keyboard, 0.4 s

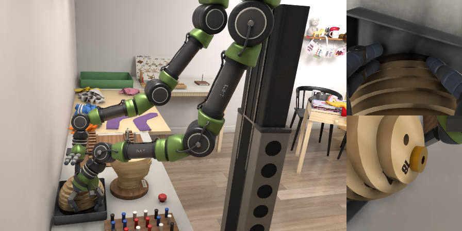R -347 629 993, 5 54 -84, 8 -84 -53, 126, tips 0 -105 125, 12 102 129, -12 102 129. L -276 704 924, -3 100 8, -90 1 -43, 55, tips 0 36 145, 12 -34 146, -12 -38 147. Base. Camera 740, 2 33 94, 100 -7 0

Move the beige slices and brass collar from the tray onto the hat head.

R> r5 L> a1 r6 x19 thumb 0 -3 -1 index 0 3 -1 middle 0 0 -1
